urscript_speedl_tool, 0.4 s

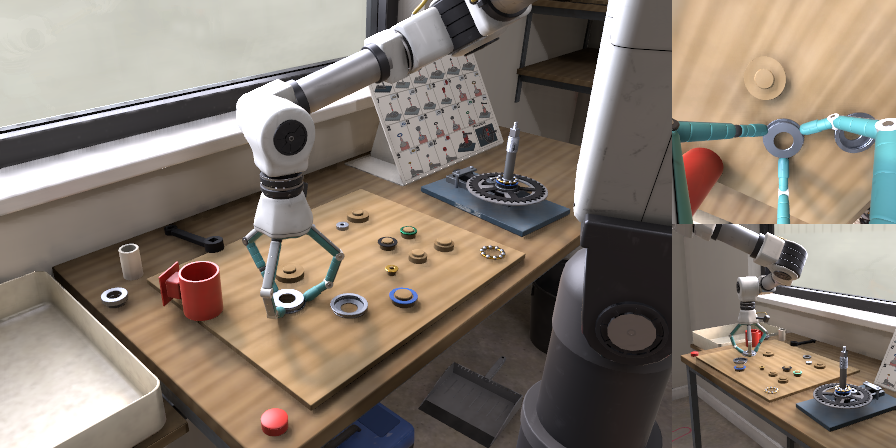R -73 533 737, 0 100 -1, 72 -1 -69, 48, tips 0 -30 172, 27 15 174, -27 15 173. Base. Camera 532, 0 46 89, 100 0 0

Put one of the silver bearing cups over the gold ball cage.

speedl(in_tool([0.000, 0.000, -0.082, 0.00, 0.00, 0.00]), a=5)
rq_move(207)
set_thumb([0.000, 0.003, 0.000])
set_index([-0.005, -0.001, -0.002])
set_middle([0.000, 0.000, 0.000])
set_base([0.000, 0.000, 0.000])
